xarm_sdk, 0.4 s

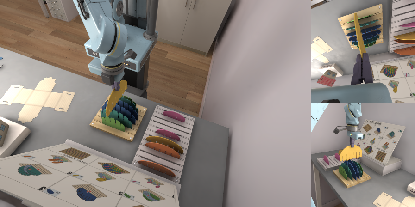R 466 241 998, 0 0 -100, 4 100 0, 1. Camera 779 448 1447, -56 -10 -82, -33 94 11
arm.set_servo_cartesian([466.1, 240.9, 998.4, 179.9, 0.0, 177.8])
arm.set_gripper_position(9)

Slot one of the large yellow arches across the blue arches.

arm.set_servo_cartesian([468.9, 231.2, 991.4, 179.9, 0.0, 179.6])
arm.set_gripper_position(0)
